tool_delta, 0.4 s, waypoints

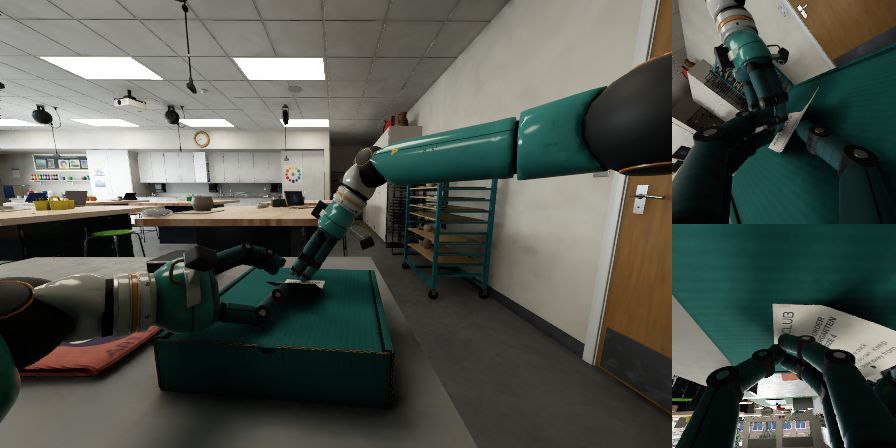R -66 148 411, -57 82 -1, 0 -1 -100, 0, tips 0 -6 145, 12 2 146, -12 3 146. L -91 128 326, 69 12 71, 42 73 -53, 21, tips 0 21 146, 12 -18 147, -12 -18 146. Base. Head -3 8. Camera 241, 0 14 99, 100 0 0

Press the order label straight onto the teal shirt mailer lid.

R505499506t500502499i500500500m500500499 L499500501499499500499t500499499i500500500m500500500 B500500500
